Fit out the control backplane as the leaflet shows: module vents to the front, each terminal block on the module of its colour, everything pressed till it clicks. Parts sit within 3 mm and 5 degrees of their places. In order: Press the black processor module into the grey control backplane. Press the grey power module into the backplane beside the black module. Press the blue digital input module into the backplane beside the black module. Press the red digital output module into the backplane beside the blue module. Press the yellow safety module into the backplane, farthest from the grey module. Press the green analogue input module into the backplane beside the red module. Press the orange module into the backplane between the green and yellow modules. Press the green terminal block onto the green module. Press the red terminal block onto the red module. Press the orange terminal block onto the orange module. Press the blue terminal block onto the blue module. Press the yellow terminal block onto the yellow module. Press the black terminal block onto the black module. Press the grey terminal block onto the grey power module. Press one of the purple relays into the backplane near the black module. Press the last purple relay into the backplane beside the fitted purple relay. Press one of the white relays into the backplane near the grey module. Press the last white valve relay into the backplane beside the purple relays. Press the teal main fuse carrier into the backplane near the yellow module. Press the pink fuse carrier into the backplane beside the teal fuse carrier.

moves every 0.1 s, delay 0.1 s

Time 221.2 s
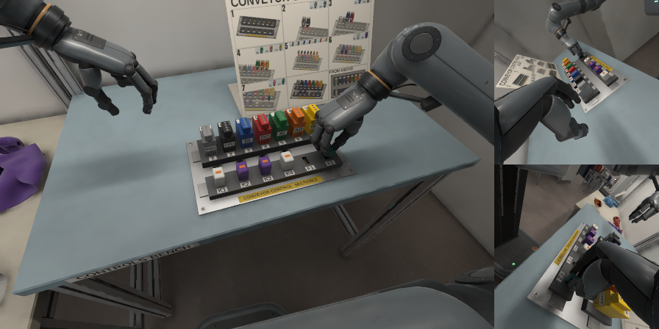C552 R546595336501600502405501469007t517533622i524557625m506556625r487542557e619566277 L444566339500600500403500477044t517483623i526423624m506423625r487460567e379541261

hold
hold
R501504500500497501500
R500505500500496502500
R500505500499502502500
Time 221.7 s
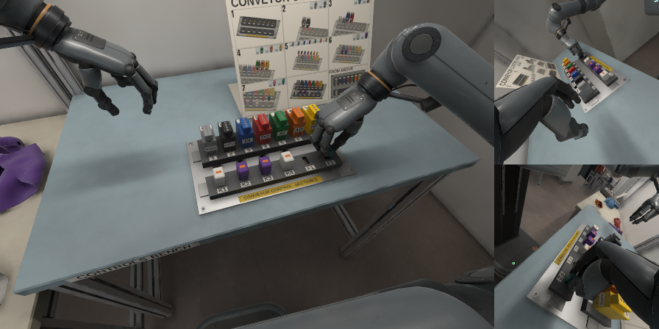C552 R546595337499600503406500467007t517533622i524557625m506556625r487542557e618567277 L444566339500600500403500477044t517483623i526423624m506423625r487460567e379541261

R500505500499508501500i498475488m500478486r500501500
R500505500499504500500
R500505500499498500500
R500505500499497500500
hold
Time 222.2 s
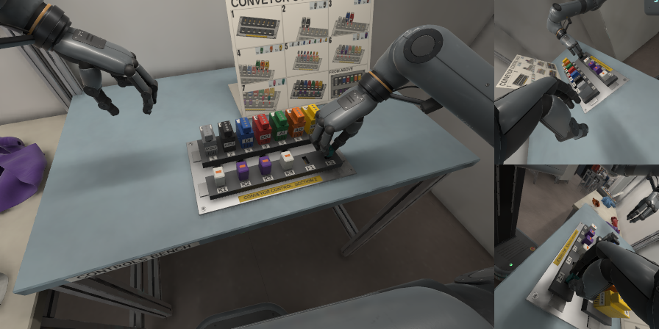C552 R546595337499600502405499470007t516533622i524557625m506556625r486543557e619566277 L444566339500600500403500477044t517483623i526423624m506423625r487460567e379541261

R501505500
hold
hold
R500503500500500500500
R500500500
R500498500
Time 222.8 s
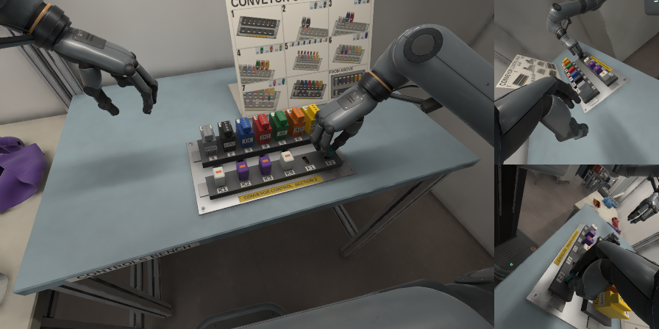C552 R546595336499600502405500470007t516533622i524557625m506556625r486543557e619566277 L444566339500600500403500477044t517483623i526423624m506423625r487460567e379541261

R500500501t507539480m500477485
R500500501
R501499500
R501500499
R500502499
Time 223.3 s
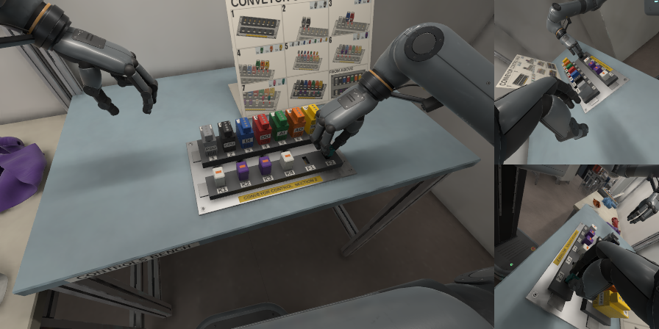C552 R546594337499600502405500470007t517533622i524557625m506556625r486543557e619566277 L444566339500600500403500477044t517483623i526423624m506423625r487460567e379541261

R500503500
R500504500
hold
hold
R501502499
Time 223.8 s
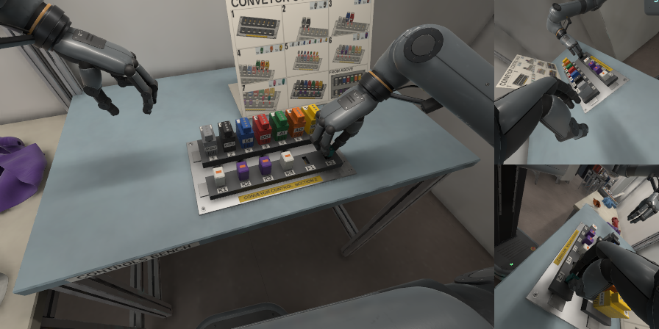C552 R546595337499600502405500470007t517533622i524557625m506556625r486543557e619567277 L444566339500600500403500477044t517483623i526423624m506423625r487460567e379541261

R501502498
R500502498
R499500499
R499501499
R499500499
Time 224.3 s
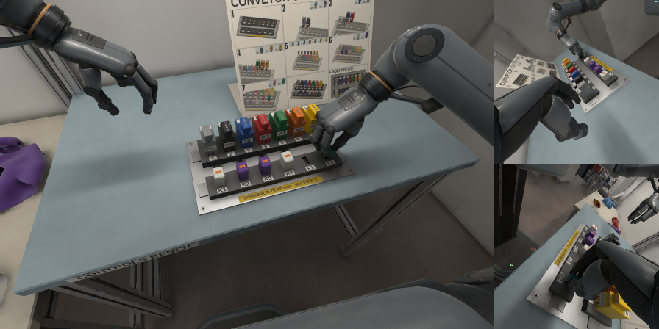C552 R546595336499600502405500470007t517533622i524557625m506556625r486543557e619566276 L444566339500600500403500477044t517483623i526423624m506423625r487460567e379541261

R498499500
R500500501
R501501501
R501503500
R500504500
